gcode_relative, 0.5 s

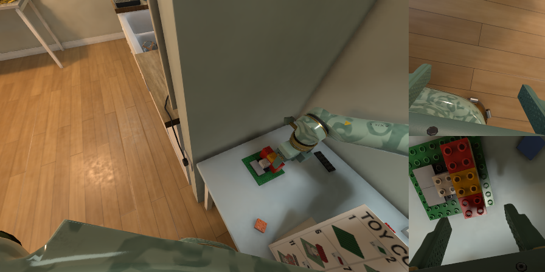R 457 -234 833, 0 0 -100, 54 -84 1, 68. L -59 315 513, -20 30 -93, 84 55 0, 110. Base. Camera 140 13 1362, 58 10 -81, 16 -99 0

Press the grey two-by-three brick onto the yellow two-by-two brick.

T1 G91 G1 X-62.7 Y-96.3 Z13.9 A0.0 B0.0 C-20.4 S67.6
